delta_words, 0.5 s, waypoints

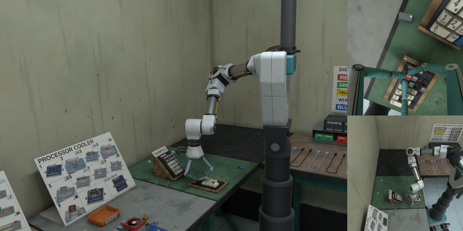R 69 714 1453, 0 100 0, 64 0 77, 10, tips 0 -4 166, 13 6 168, -14 7 168. Base. Camera 724, -1 24 97, 100 6 0

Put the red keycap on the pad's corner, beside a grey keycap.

R down 6 tipaway 0 close 10t500500500i496500498m504499499 B500500500
